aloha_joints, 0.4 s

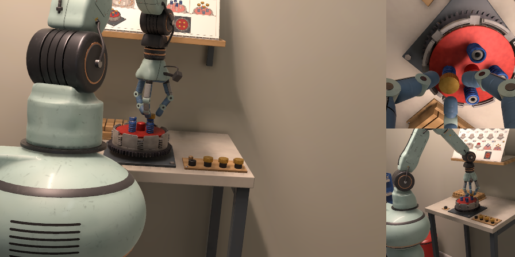R joints 24 21 116 3 39 -132, 394 -176 122, 0 0 -100, -26 97 0, 31, tips 0 -24 146, 20 12 146, -20 12 146. Torso joints 311. Base. Camera -1035 -135 431, 97 -11 -24, -9 -99 9
[0.419, 0.371, 2.017, 0.060, 0.676, -2.297, 0.22, 0.000, -0.024, 0.146, 0.020, 0.012, 0.146, -0.020, 0.012, 0.146, 0.311, 0.000, 0.000, 0.000]

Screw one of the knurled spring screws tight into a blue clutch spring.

[0.417, 0.389, 2.021, 0.057, 0.656, -2.925, 0.18, 0.000, -0.020, 0.145, 0.017, 0.009, 0.145, -0.016, 0.009, 0.145, 0.311, 0.000, 0.000, 0.000]
